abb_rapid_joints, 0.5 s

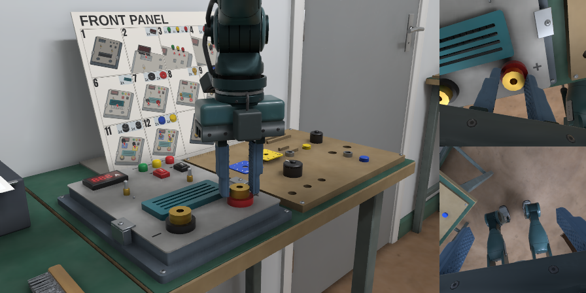R joints 113 26 -91 99 -68 95 -105, 412 -63 270, 0 0 -100, 0 -100 0, 110. L joints 42 122 -79 130 89 -51 -163, 188 478 44, 0 0 -100, 10 -99 0, 32. Torso joints 367. Base. Camera -338 581 269, 94 -14 -30, -15 -99 -1
T_ROB_R: MoveAbsJ [113.2,25.7,-91.2,99.5,-67.9,95.2,-105.3], vmax, fine, tool0;
T_ROB_R: g_MoveTo 110.0;
T_ROB_L: MoveAbsJ [42.4,121.5,-79.3,129.7,88.7,-51.1,-163.2], vmax, fine, tool0;
T_ROB_L: g_MoveTo 32.3;
Set_torso [367.2];
Set_base [0.0,0.0,0.0];

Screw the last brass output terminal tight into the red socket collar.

T_ROB_L: MoveAbsJ [42.2,121.6,-79.2,129.8,88.7,-51.0,-151.5], vmax, fine, tool0;
T_ROB_L: g_MoveTo 34.3;
Set_base [-0.1,-0.1,0.0];
